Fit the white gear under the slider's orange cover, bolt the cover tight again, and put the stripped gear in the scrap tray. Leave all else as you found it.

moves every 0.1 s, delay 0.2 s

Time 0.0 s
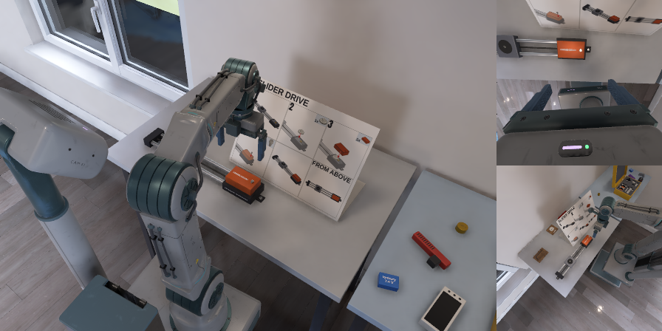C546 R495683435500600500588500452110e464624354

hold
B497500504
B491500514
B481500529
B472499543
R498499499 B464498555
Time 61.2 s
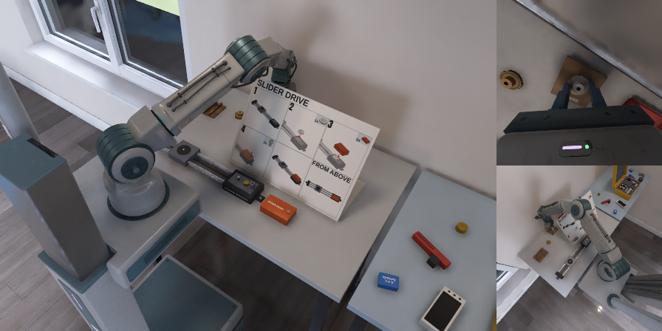C546 R529735540500600500600500500035e499634470

hold
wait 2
R500490500
R500477500
R500461500
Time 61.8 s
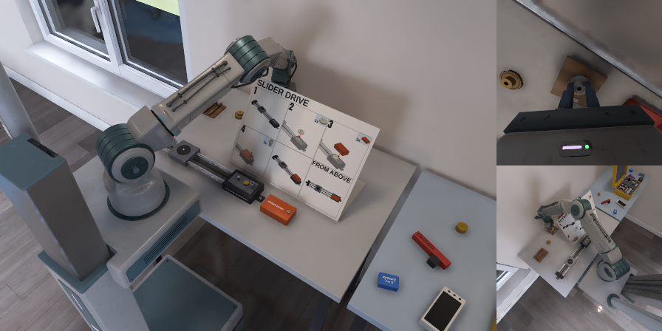C546 R529735540500600500600500500020e499634470

R499451498500499500500
R498444496500496500500e493470486
R497440494500493500500e493470484
R497439493500491500500e491471484
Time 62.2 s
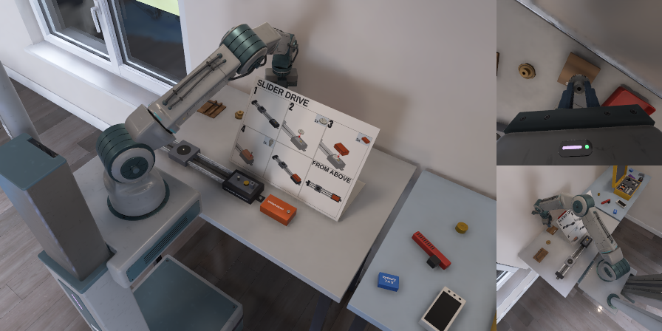C546 R529717540500600500600500502020e496626467

R497439492499490500500e490473485
R497439492499490500500e490476486
R497439492500490500500
R496440492500491501500
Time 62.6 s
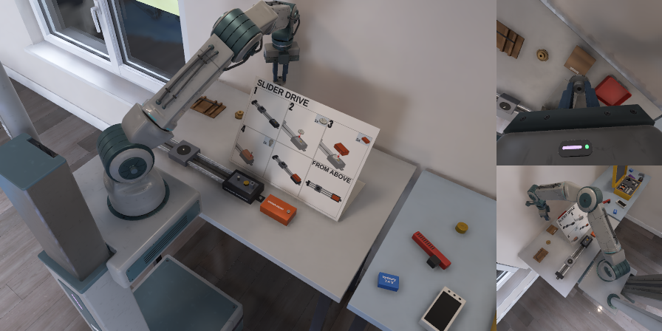C546 R528695537501600500599499513020e493613460

R495440491500491501500
R493444484500489500500
R489451473500489500500
R482467460500489500500
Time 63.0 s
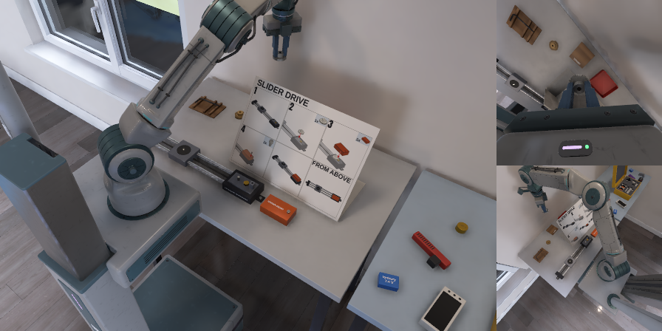C546 R526665533500600500596500529020e488604455

R478484450500489500500
R476494445499490500500e472467451
R475499444499490501500
R476508445500490501500
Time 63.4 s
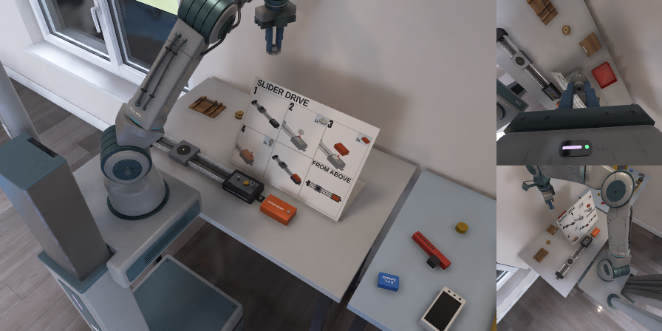C546 R518654514501600501589499545020e479590439

R477518448500490500500
R480531454500490500500
R483542462500490501500
R486549467499490501500
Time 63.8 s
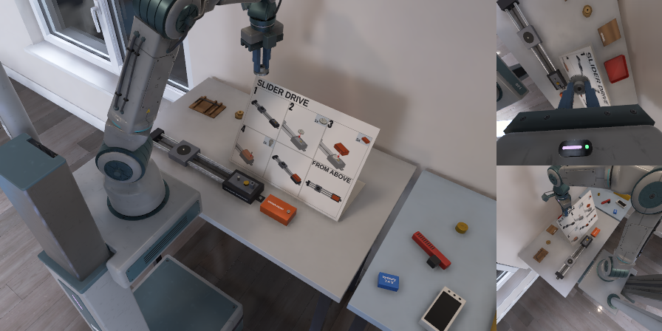C546 R508659491501600500582499557020e463578422

R487551469499490500500
R487551469500490499500e504502491
R487551469500491500500
R487551469500491500500
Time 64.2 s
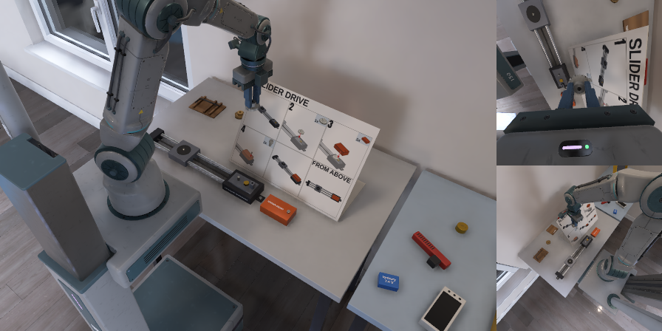C546 R502680477500600500572500569020e457576417

R487551470500490500500
R487550470500490499500
R487549471500491500500
R489543476500493500500
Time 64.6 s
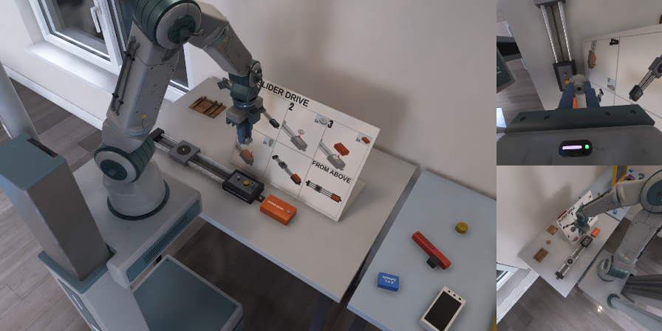C546 R497700465500600500563500578020e464578414

R492535482500495500500
R495527489500497499500
R498520495500498499500
R499510499499499500500
